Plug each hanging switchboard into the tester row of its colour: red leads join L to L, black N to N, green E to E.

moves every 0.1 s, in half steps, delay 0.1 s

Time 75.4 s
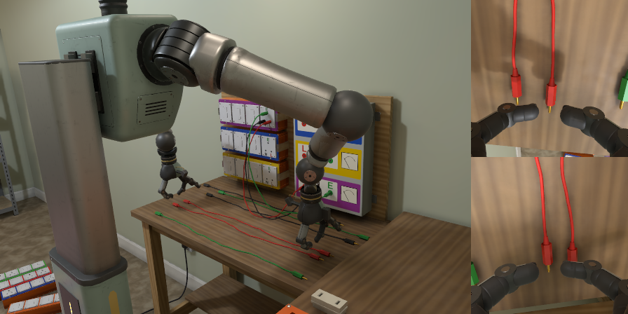C516 R550639510505600505571493570020t500480629i523602629m500519631r477603629e552531441 L431638622505600506428507431020t500520629i523398629m500482631r477398629e374514629

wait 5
L500498497
hold
hold
hold
R497510500501502498500 L501510498
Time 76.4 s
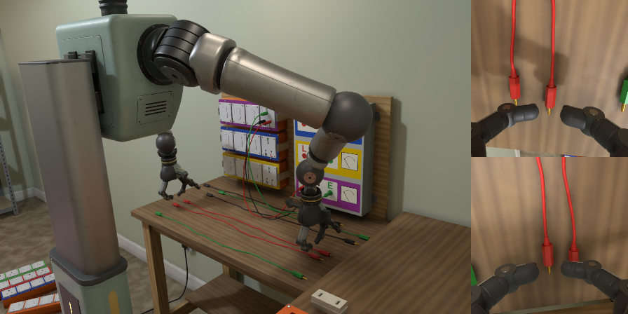C516 R550640509505600505571493570020t500480629i523602629m500519631r477603629e552531441 L431639622505600506428508431020t500520629i523398629m500482631r477398629e374515629

R496520502 L504520498
R495524504 L505526496498498499500
R496526505 L505526496500498497500
R498524503 L501524496e517510500
R497518500 L500518497
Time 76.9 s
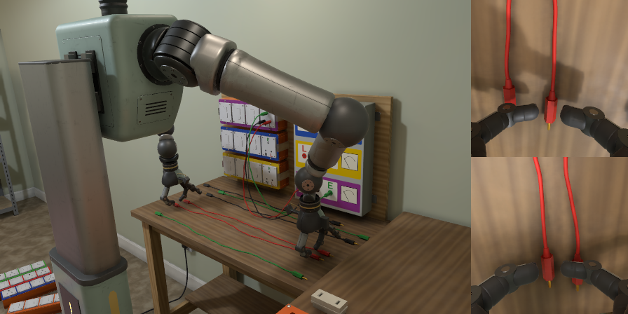C516 R549646510506600505571492569020t500480629i523602629m500519631r477603629e551534443 L432645621506600505429508430020t500520629i523398629m500482631r477398629e377519628

R498514499 L500512497
R498510499e501500508 L500510497
R498504499500502500500
hold
hold
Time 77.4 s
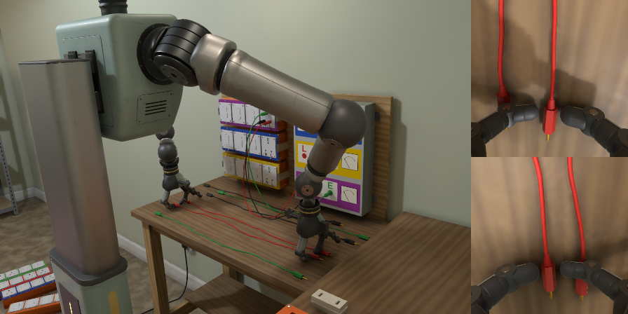C516 R549649510506600505572492569020t500480629i523602629m500518630r477603629e550535444 L432648621506600505429508430020t500520629i523398629m500482631r477398629e379520628

Rt500502500m500498500 Lt500498500m500502500
Rt500506500m500495500 L498498499t500495500m500505500
Lm500505500
Rm500495500 Lt500496500m500505500
Rt500503500m500495500 Lt500497500m500505500
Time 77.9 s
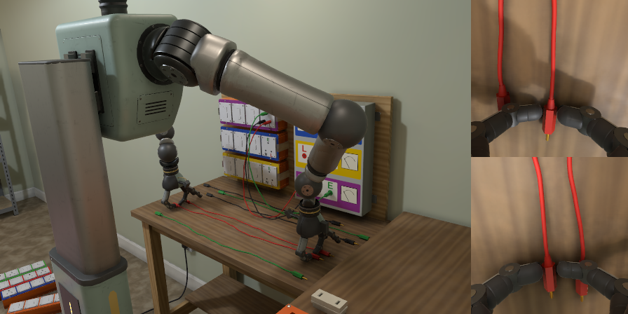C516 R549649510506600505572492569012t500485629i523602629m500514630r477603629e550535444 L432648621506600505429508431013t500516629i523398629m500486631r477398629e379520628

Rt500503500m500495500 Lt500497500m500505500
Rt500501498m500495497r500499501 Lt500497500m500505500
Rt500501498i500498502r500497503 Lt500498498i500501501m500505497r500501501
Rt500503498i500497503m500494497 L498500499i500502502r500503503
Rr500496503 Lt500497498m500507496
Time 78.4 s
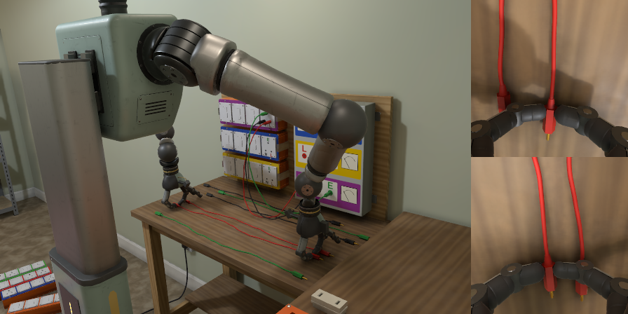C516 R549649510506600505572492569007t500486628i523602630m500511630r477601630e550535444 L432648621506600505429508431007t500514629i523398629m500490631r477398629e379520628

Rm500496499r500497503 Li500503503r500504503
Li500504503m500505498r500503503
hold
Rr500500499
Lr500499499
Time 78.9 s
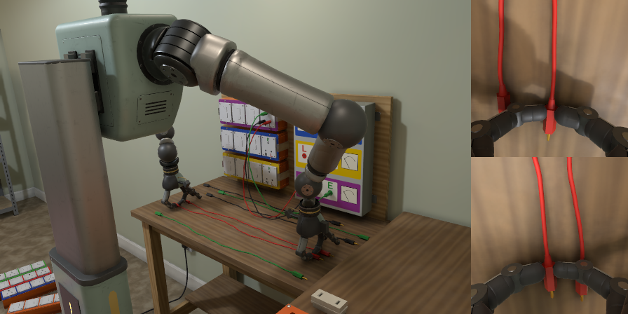C516 R549649510506600505572492569007t500486628i523599632m500511630r477598633e550535444 L432648621506600505429508431006t500514628i523403633m500490631r477402633e379520628

hold
R498496499 L498496499
R498490499 L498490499
R498480499m500495498 L501480498
R497470500m500494497r500504497 L502470497t500496498i500501501m500507496r500498498
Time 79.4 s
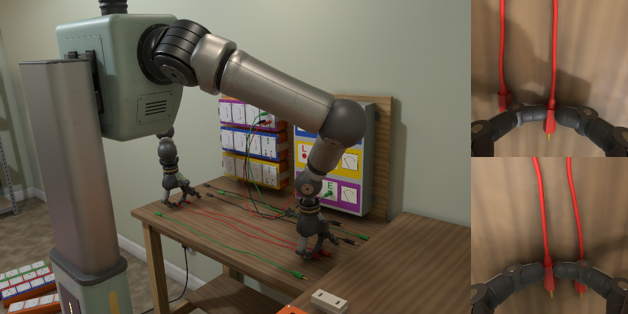C516 R549648510506600505572492569007t500487628i523599632m500511630r477595636e550535444 L432647621506600505428508431006t500514629i523403633m500490631r477403634e378520628

R496464502500496500500t500504498i500498501r500503498 L514464488
R495462506500490500500t500505498i500497502m500492496r500502498 L525464479t500495498i500502502m500508496r500499499
R497456515500478497500i500497502r500499500 L537462477t500494497m500509495
R496450522500468497500t500506497i500494504m500491495r500499501 L543460482
R497450530497464498500i500493505m500490495r500495504 L540464492t500493497i500502501m500511494
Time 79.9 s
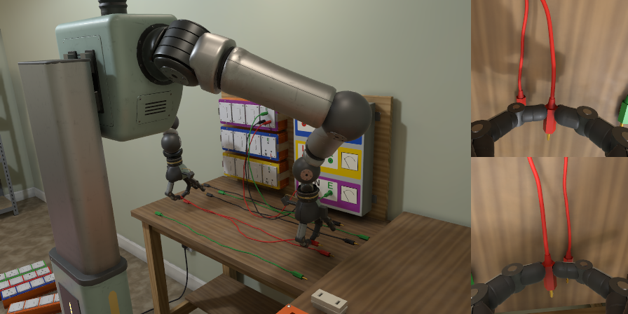C516 R548637513506600506563491577006t500487629i523596634m500511631r477595635e552531443 L439637617506600505429508431006t500514629i523405635m500490631r477405636e379516629

R497450538497464498500t500507497m500489494r500494504 L539466501
R497450545497464498500t500507496i500494504m500488493r500497502 L537470510t500493496i500502501m500513493r500498498e532482507
R497450548497464498500t500508496i500495503m500487493r500499501 L535476516
R497452548498466499500t500508495m500486492r500497502 L533480519501506498500t500492495i500501501m500514491r500498498
R498456550500468497500i500496502m500486491r500496502e511482553 L533484522501512496500
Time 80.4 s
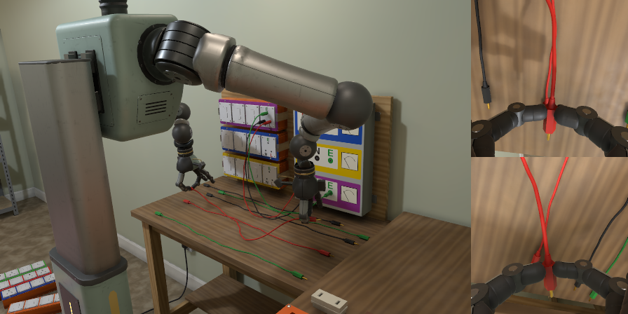C516 R548624525506600506533493594006t500487629i523587640m500510631r477592638e555528452 L449629619506600505428508431005t500514629i523407636m500490631r477407637e387513631

R498462546498472496500t500509495i500496502m500485491r500499501e512474554 L528486523500522493500t500491494i500502501m500515490r500497497
R499466542497474498500t500510494i500496502m500484490r500498501e512470551 L523490522502530491500t500490494i500502501m500516489
R499468542498476499500i500496502m500484489r500496502e509470549 L523492522503534490500
R498470543498476499500i500496502m500483489r500499500e508466550 L525494521502534487500t500489493i500501501m500518488r500496497
R499472542498476499500e505462554 L526496519502534487500
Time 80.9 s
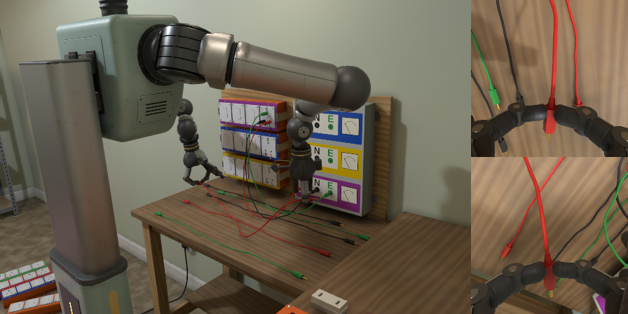C516 R548614538506600506507494600005t500487629i523582643m500510631r477584643e558521465 L458627626515599504414515451005t500514629i523409638m500490631r477409638e388511631

R499472542498476499500e502464551 L526498519503534490500t500488493i500502501m500519487
R500472544498476499500t500511493i500498501r500506497e499472549 L529498519503536490500
R500474544500476497500e496472552 L531498518501534488500t500487492i500502501m500520486r500498499
R500474544500476497500e495466554 L535498516501534488500
R498474546498476499500i500498501r500500499e492474551 L535500513502534487500t500487491i500501501m500521484
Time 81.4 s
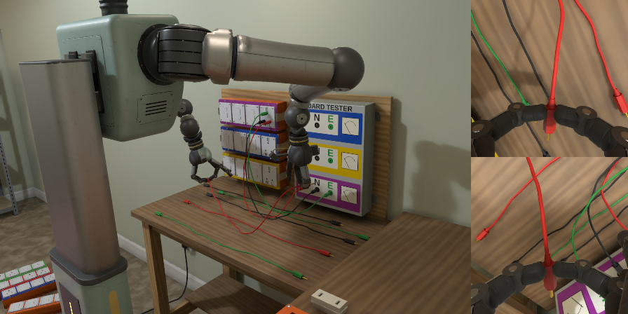C516 R548607551506600506484495599005t500487629i523579644m500510631r477587641e559511478 L466626631526596498405526482005t500513629i523411639m500490631r477406637e388510631

R500476544498476499500r500497501e489486549 L534500511504534488500
R501478546500476497500r500496502e488484546 L538502509503534490500t500486490i500502501m500523483r500501501
R501480546500476497500r500494503 L545502503501536488500
R501482543498478499500m500483488r500493503 L546502499501534488500t500485490i500502501m500524482
R501482543500476500500 L551502495503534490500
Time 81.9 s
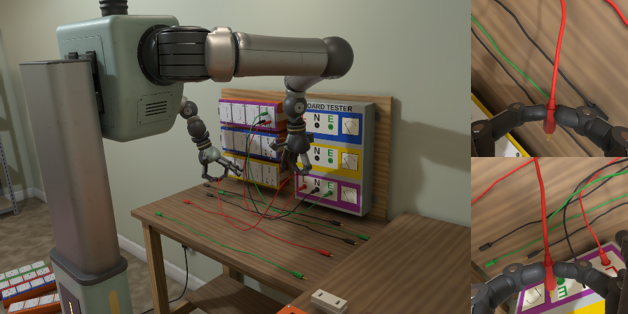C516 R549601564506600506462497592005t500487629i523578645m500510631r477583643e556505490 L478627634535593490408536515005t500513629i523414640m500490631r477406637e394511631

R499484542501476498500 L553502489503534490500t500484489i500501501m500525481
R499488542500476497500 L556502484502534487500
R499490542498476499500 L561502481502536487500t500483488i500502501m500526479r500501501e564510488
R499492539498476499500 L563502475503534490500
R499494539500476497500 L572502466503534490500t500482487i500502501m500527478
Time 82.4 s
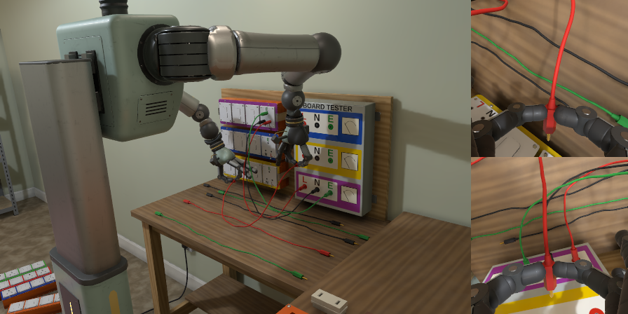C516 R549598576506600506442498581005t500487629i523578645m500510631r477578644e552503501 L494628631540589479423545544005t500513629i523415641m500491631r477407637e407514629

R500498537500476497500 L574504457503534490500
R499500534500478497500 L577500453503532490500t500482486i500502501m500528476r500501500
R498502526500486500500 L569498454502520491500
R499502519500494500500 L557498460501508496500t500481485i500502501m500529475r500502501
R498502513 L540498470r500505503
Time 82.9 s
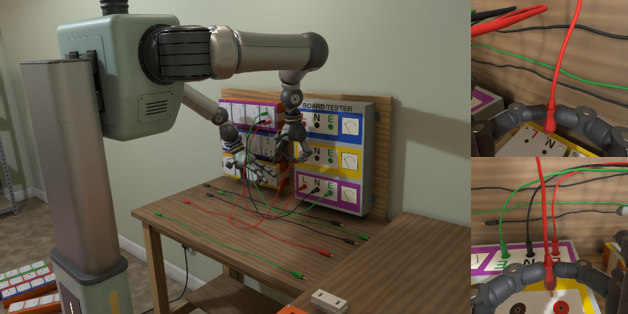C516 R549598586506600507428500569005t500487629i523578645m500510631r477578644e546502511 L514629619541586470441550563005t500513629i523417643m500490631r477409638e425518622

R498502509 L527498477t500480485i500502501m500530474r500507504
L512498487500500500500
Lt500480484i500502501m500531472r500505503
Lt500479483r500505502
Li500502501m500532471r500504502
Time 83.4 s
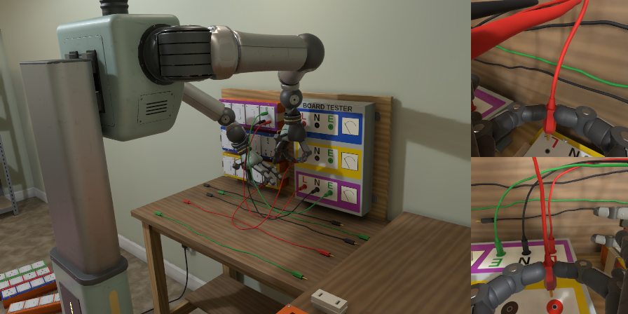C516 R549599588506600507428500569005t500487629i523578645m500510631r477578644e544502514 L519629616541586470441550563005t500513629i523419643m500490631r477416642e430519619

hold
Li500502501m500532470r500502501
hold
R499496494
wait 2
R498498499
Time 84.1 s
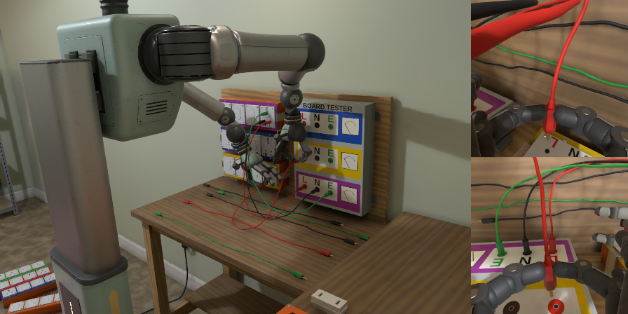C516 R549599588506600507428500569005t500487629i523578645m500510631r477578644e544502513 L519629616541586470441550563005t500513629i523422645m500490631r477421645e430519619

hold
hold
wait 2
R500498500500498500500 L503496500
R500498503 L505496504
R502498507500498500500 L508498506
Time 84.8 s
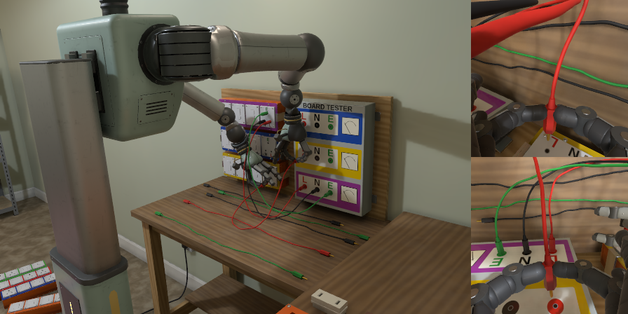C516 R549599588506600507427500569005t500487629i523578645m500510631r477578644e544502514 L519629616541586470441550563005t500513629i523422645m500490631r477421645e430519619

R504498505500498500500 L507500508
R502498504500498500500 L506498505
R502498504 L504496505
R503498502 L503496502
R505498504 L505498504
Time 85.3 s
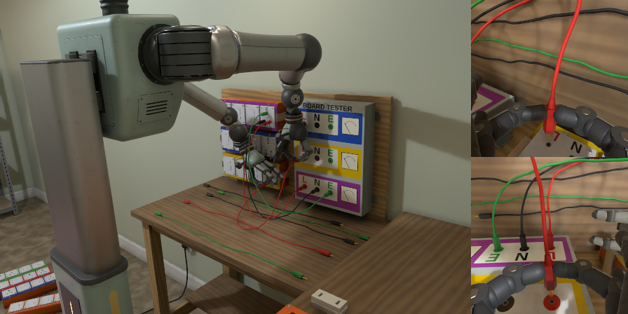C516 R550599590506600507426500567005t500487629i523578645m500510631r477578644e542502516 L522629618541586470441550563005t500513629i523422645m500490631r477421645e433520618

R506498505 L506498505
R506498505 L506498505
R505498504 L505498506
R506498505 L505498506
R508498506 L507498508
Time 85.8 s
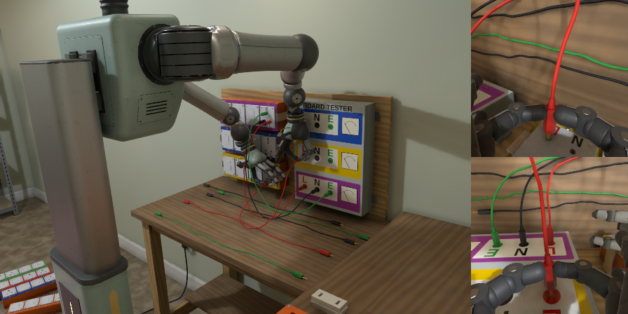C516 R552599592506600506426500567005t500487629i523578645m500510631r477578644e541502518 L523629620541586470441550563005t500513629i523422645m500490631r477421645e435521616

R508498506t500513492m500479486r500499501 L508498509502500501500
R508498506t500515490m500476482
R506500505t500517488m500474479 L506498505500500500500
Rt500519486m500471475
Rt500520484m500469472
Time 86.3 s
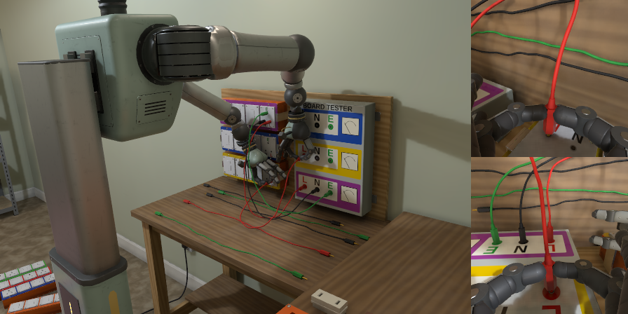C516 R553598593506600506426500567005t500487629i523578645m500510631r477578645e539503520 L524629621540586470441550563005t500513629i523422645m500490631r477421645e437522614

Rt500521483m500468470
hold
Rt500513492m500479486 Lt500487491m500521486
R501500498t500501499m500497499 L502498501t500499499m500503499
R498500496502500497500t500499500m500500501 L500498497502500497500t500501500m500500501
R494502491508500493500m500501500 L493500492508496493500m500499500e475492517
R491502488513500490500t500499500m500501500 L488500489511492488500t500501500e464492525
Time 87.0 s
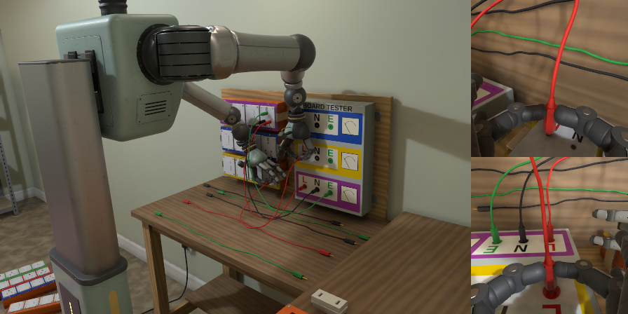C516 R553598593507600507426500567006t500487629i523578645m500511631r477578645e540502519 L524629621541586470441550563006t500514629i523422645m500490631r477421645e436522615

R488504486513500490500t500498500m500501500 L491502486511490488500t500502500m500499499
R488504489512500491500t500495500m500504500 L492500487511490488500t500505500m500496499
R490504490510500490500t500495500 L494500488508492489500t500506500i500489494m500494499r500488494
R495502494508500493500 L495500494506494492500t500504500i500483491m500496500r500484491
Rt500499500i500511494r500511494 Lt500501500i500484490r500482488
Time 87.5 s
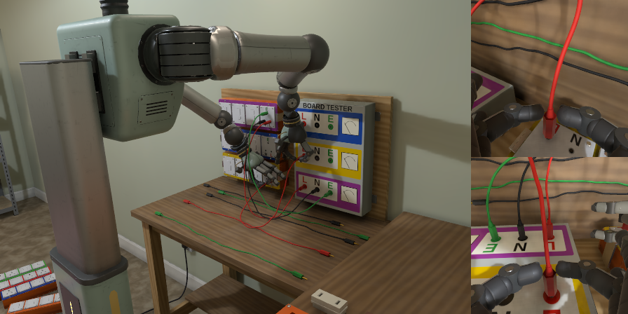C516 R551599591516597517426500568014t500483629i523578645m500515631r477578645e547503510 L523630619552584482441550563014t500518629i523420644m500486630r477419644e427521621

Rt500501500i500514492r500516491 Lt500498500i500486490r500487490
Ri500514492r500520488 Li500494495
Rt500504501i500518488m500496500r500517488 Lt500496500i500492493m500503500r500494495
Rt500505501m500494500 Lt500495500m500505500
Lm500505500
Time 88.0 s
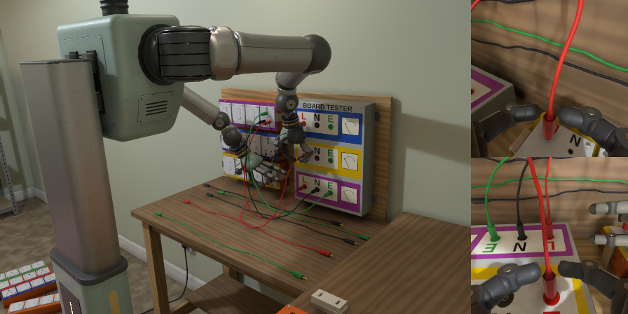C516 R551600591517597519426500567015t500483629i523594636m500515631r477598634e547503509 L523630619553583484441550563015t500517629i523403634m500484631r477399631e426521621

Rt500504500m500494500 Lt500496500m500505500
Rt500504500m500494500 Lt500497500m500505500
Rt500504499m500494499 Lt500497500m500505500
Rt500502497i500499501m500495496 Lt500496500m500505500
Rt500508495i500495504m500487492r500497502 Lt500499499m500504498
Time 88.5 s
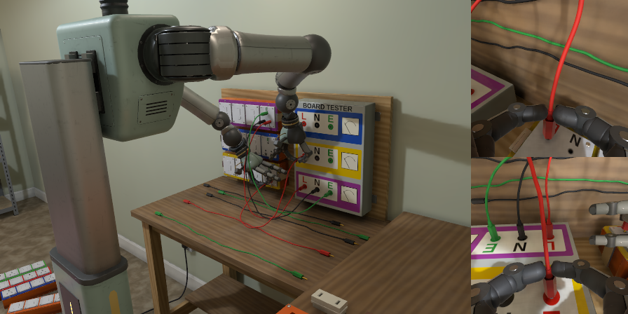C516 R551600591517597519426500567003t500488630i523602629m500509632r477602630e547503509 L523630619553583484441550563003t500512629i523400632m500491631r477397629e426521621

Rt500511492i500494505m500482487r500494505 Lt500493496i500500499m500512493r500504503
Rt500510494i500494505m500484490r500492507 Lt500489492i500503502m500519487r500506505
Rt500506497i500494505m500490494r500493505 Lt500487492i500506504m500520486r500506505
Ri500494505m500491495 Li500505504r500506505
R500496500t500505497i500493505r500496502 L500496500i500503502r500506505
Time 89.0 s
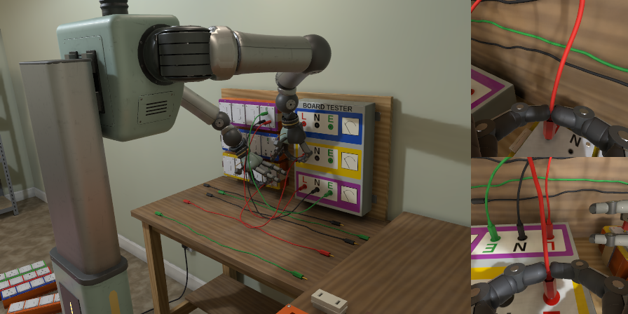C516 R551600591517597519426500567001t500489628i523596635m500507630r477593637e547503509 L523630619553583484441550563000t500511628i523407637m500494630r477402633e426521621

R500496503i500494504r500495503 L502494501i500501501r500507505
R501494506t500506497m500489494r500494504 L505494504m500519486r500507505
R506494509t500507496i500496502m500488493r500493504 L508494509i500502501
R512494511t500509495i500496502m500486491r500496502 L510494513i500501501r500505503
R513496512t500510494i500496502m500484489 L514494515
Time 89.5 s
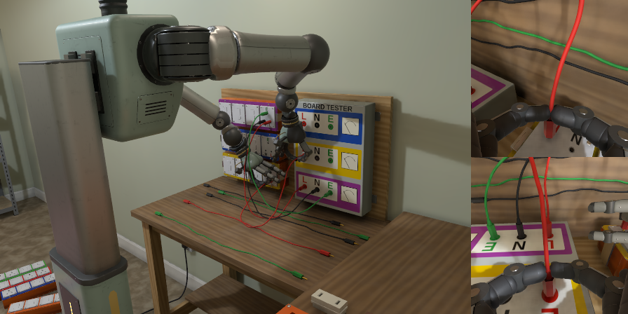C516 R551599592517597519426500567001t500488628i523588641m500507630r477585642e546503510 L523629619553583484441550563000t500510629i523410640m500494630r477411640e426521621

R514496515t500511494i500496502m500482489r500498501 L517494517i500502501r500502501
R517496517t500512493i500496502m500481487r500497501 L519494521i500501501r500502501
R519494519i500496502 L521492525
R519492519i500496502 L519494521i500502501r500503501
R520492520r500498501 L521494523i500501500
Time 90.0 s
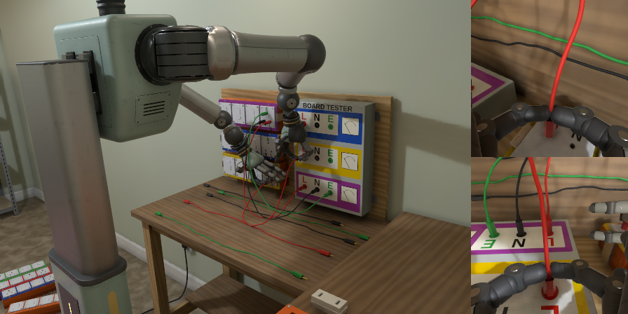C516 R552599593517597518426500567000t500489628i523582644m500507630r477580644e545503512 L524629620552584483441550563000t500510628i523412641m500494630r477415642e428522620

Lr500503501
R517494517 L517494520i500502501r500504502
R508496509503500500500 L510496510i500504502r500504502
R502498501 L503498502
R496498495 L498498496
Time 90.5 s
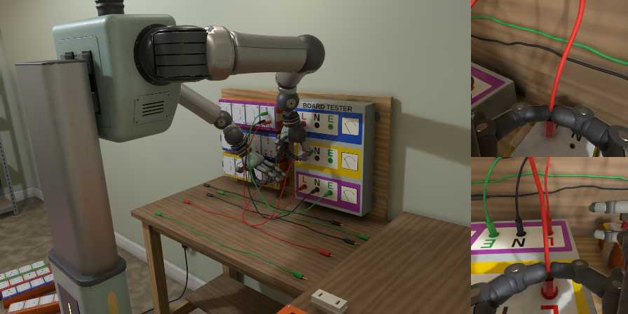C516 R552599593517597519426500567000t500489628i523579645m500507630r477578645e545504511 L524629620553583483441550563000t500510628i523415642m500494630r477420644e428522620

R495498494e502490497 L495498494i500504502
R495496494e498492506
Rt500510494i500501499m500483488r500502499 L496498495t500489493i500501500m500518488r500499499
R495498496t500504497i500509495m500492494r500511494 L498498496t500496496i500491495m500508493r500490495
R497498498t500496500i500516491m500504499r500514492 Lt500504500i500481488m500496499r500483490
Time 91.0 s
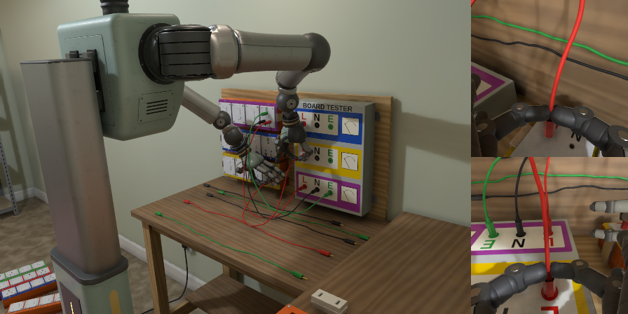C516 R552599593517597519426500567000t500489628i523579645m500507630r477578645e547502510 L524629620553583484441550563000t500510628i523420644m500494630r477422645e426521621

Rt500493501i500518489m500509500r500517489 Lt500507500i500481487m500491500r500482489
Rt500493501i500513491m500509501r500515489 L498498496t500507501m500490501r500487491
Ri500507494m500507501r500511492 Lt500506501i500493494m500492501r500490492
Rt500498500i500505496m500503500r500507495 Lt500503500m500497500
R498498496t500499500i500504496r500504497 L497498498m500499500
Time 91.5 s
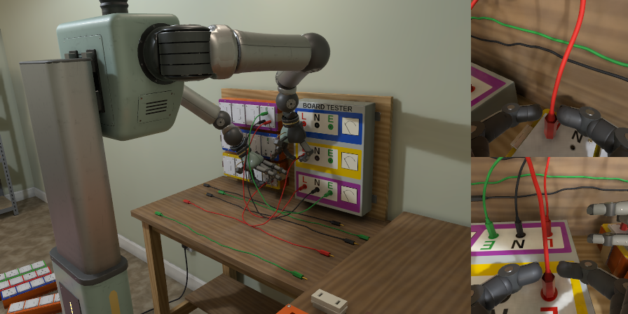C516 R552599592517597519426500567015t500483629i523599633m500516631r477599632e547502510 L524629619553583484441550563015t500517629i523400631m500484631r477401633e426521621

R494496491t500498500i500504496m500502500 L492496494t500502500m500498500
R487490483i500504496 L484490488
R479482477 L475484484
R480480473i500504496 L462484494
R489484474 L451490516e470484517
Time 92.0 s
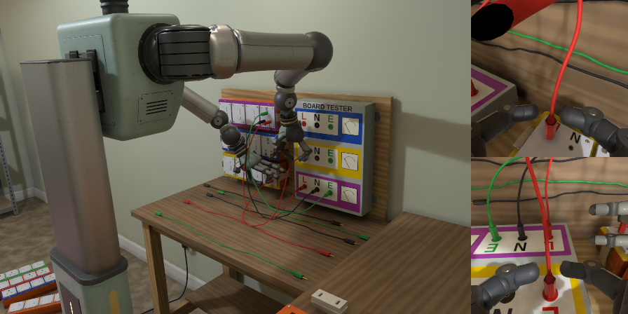C516 R549597590517597519426500567019t500481629i523599633m500518631r477603629e548501508 L520628617553583484441550563020t500519629i523398630m500482631r477398629e423519623

R499490474500504500500 L440496538500496500500
R507490468500512503500 L428498551498490503500
R511490461500520503500i500504496 L421496556495482506500
R516492452502526504500 L417496555496476509500
R519494444501528506500 L419494549496474509500e449486512
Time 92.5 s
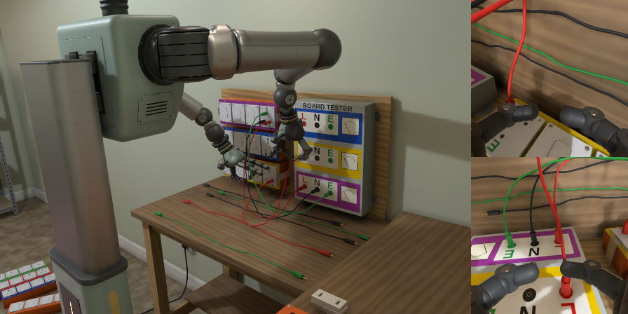C516 R550594582518597518432499573020t500480629i523598633m500518631r477603629e552500501 L503627628552584487435549557020t500520629i523398629m500482631r477398629e408515628

R528496439501532506500 L420494548496470509500e453484510
R532500437502534507500i500504496 L428494544494468511500
R536506435501534508500 L434496536492468511500
R537510436500534507500e513504455 L445496527493468510500
R537514436501536506500e512506454 L452496522494468511500
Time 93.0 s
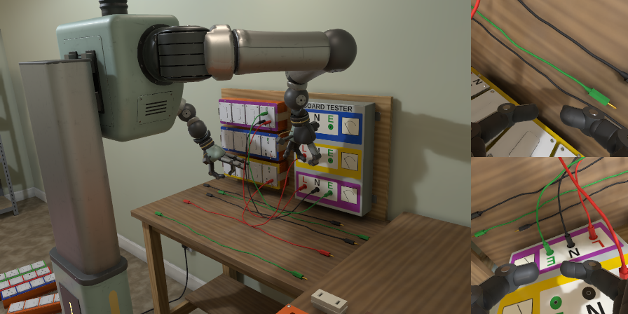C516 R556594567517597515454494589020t500480629i523598633m500518631r477603629e558501486 L484626640547588495419545536020t500520629i523398629m500482631r477398629e393511631

R538518439502536507500i500504496e510510453 L460494518494468511500
R537524440502534507500 L466496509494468511500
R536528445502534507500 L471496506494468511500
R534532448501534506500 L477498501494468511500
R533536452501534506500i500504496 L481500499494468511500
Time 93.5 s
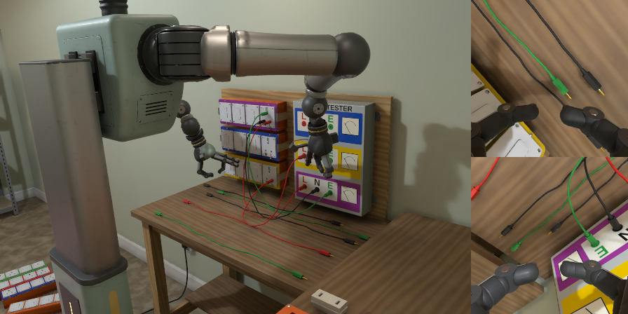C516 R567600549515598511490491599020t500480629i523598633m500518631r477603629e560504473 L471625646538593504407537504020t500520629i523398629m500482631r477398629e387510631

R529540457502534507500 L485502497494468511500
R524542461502534507500 L488502496494468511500e524500501
R523546462501534506500 L490504493494468511500
R521548468501534506500 L492506494494470511500
R517552470502534507500i500504496 L492510491493468510500
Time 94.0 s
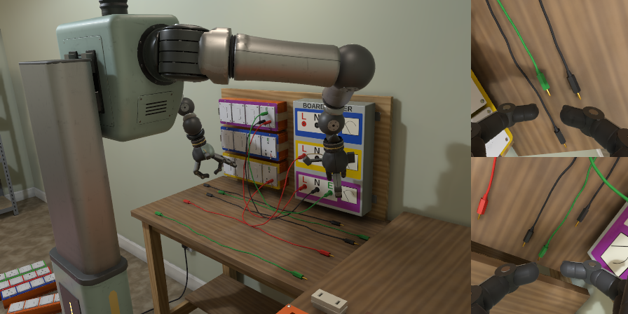C516 R575612538512599507523490597020t500480629i523597634m500518631r477603629e560511465 L467626645526596508408527473020t500520629i523398629m500482631r477398629e390510631

R513554475504534505500 L494512491493468510500
R510552480502534504500 L495516494494470511500
R507554483501534506500e492530514 L496520495494468511500
R505556486502534507500i500504497e493528517 L495526496494468511500
R504550491504532505500 L495526496496472509500
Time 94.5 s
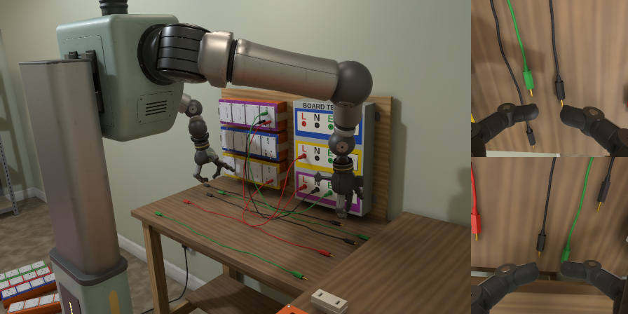C516 R579628531508600505554491584020t500480629i523597634m500518631r477603629e558519465 L466631644513599508419515444020t500520629i523398629m500482631r477398629e397514630

R503540492502526504500 L497524498494476508500
R502530494500518503500i500504496 L497520500496482505500
R501526496 L496522499
R498520496i500504497 L496520499
L496510499500500500500
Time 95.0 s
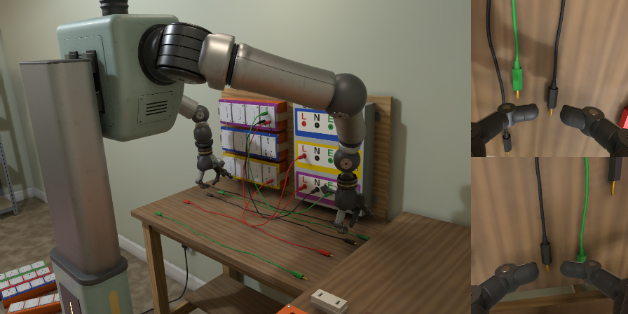C516 R581639529506600505571492570020t500480629i523599632m500518631r477603629e557525467 L465638644506600506430508429020t500520629i523398629m500482631r477398629e403520628

R498500499
Ri500501499
hold
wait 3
R497498500
hold
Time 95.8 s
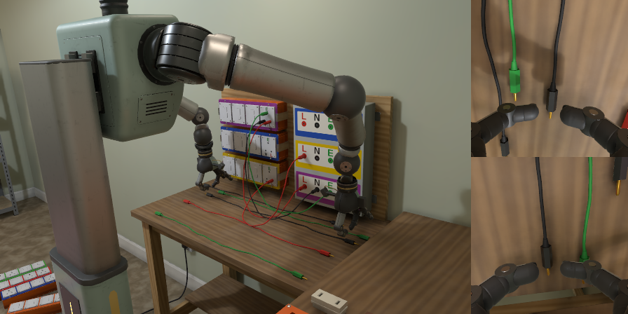C516 R581640529506600505570492571020t500480629i523602629m500518631r477603629e556526467 L465639644506600506430508429020t500520629i523398629m500482631r477398629e404521628

hold
hold
R498508499502502501500 L500508497e512502497
R496516499 L500518497e519508494
R496522499 L501524498500498500500
R496524502500502500500 L500526497
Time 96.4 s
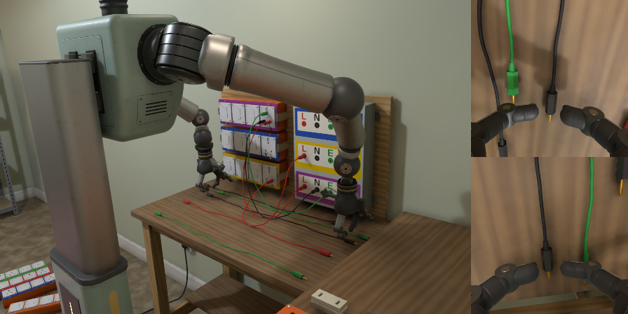C516 R580642529505600506571492570020t500480629i523602629m500518631r477603629e556527468 L465641644506600506430508429020t500520629i523398629m500482631r477398629e405521627

R496524499 L500524497
R496516499 L498518499
R498510499 L498510499
R498508499 L497508498
R498504499
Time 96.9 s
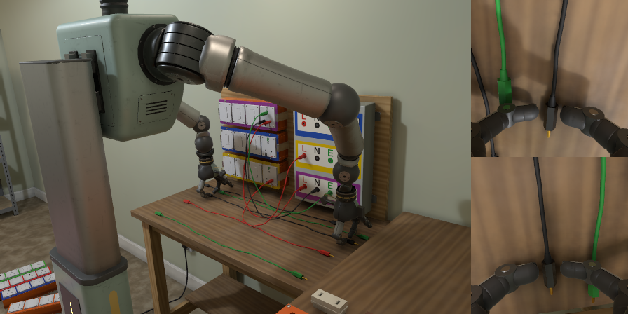C516 R580648530505600506572492569020t500480629i523602629m500518631r477603629e554530470 L465647644506600506431508428020t500520629i523398629m500482631r477398629e407525626

hold
hold
R497498498t500502500m500498500 L498498499t500497500m500502500
Rt500505500m500495500 Lt500494500m500505500
hold
Rm500495500 Lm500505500
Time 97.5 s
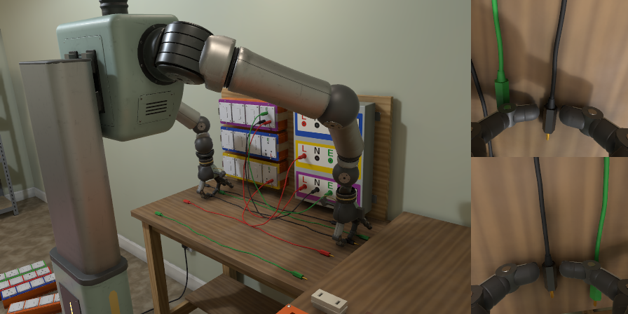C516 R580649530505600506572492569019t500481629i523602629m500518631r477603629e554531471 L465648644506600506431508428019t500519629i523398629m500482631r477398629e407526626

Rt500503500m500495500 Lt500497500m500505500
Rt500503500m500495500 Lt500497500m500505500
Rt500503500m500499500 Lt500502500m500502500
Rt500502498i500499501m500495497r500499501 Lt500499498i500501501m500505497r500502501
Rt500503498i500497503m500493497r500498502 Lt500497498i500503503m500506497r500503503
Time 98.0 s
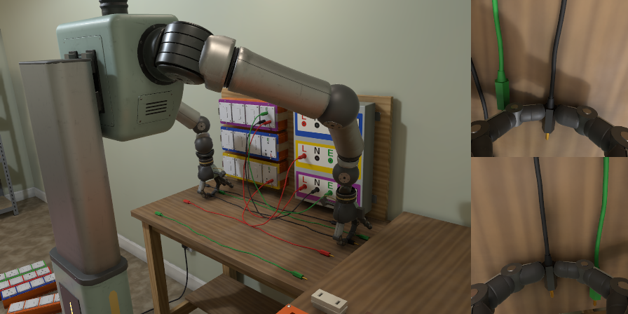C516 R580649530505600506572492569008t500486629i523602629m500512631r477603629e554531471 L465648644506600506431508428008t500515629i523398629m500488631r477398629e407526626

Ri500496503m500493497r500497502 Li500504503r500504503
Ri500498502 Li500504503r500503503
Ri500499501r500499501 Li500502501r500503502
R498500499i500498501m500495497r500498502 Li500501501
Ri500499500 L498500499
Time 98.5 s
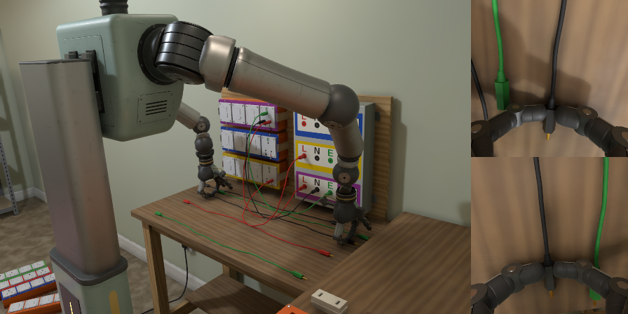C516 R580649530505600506572492569007t500486629i523600632m500511631r477600631e554531471 L465648644506600506431508428006t500514629i523402633m500490630r477402633e407526626

hold
Ri500500501r500499500
hold
R498496499r500499500 L498498499
R498492499 L500492497
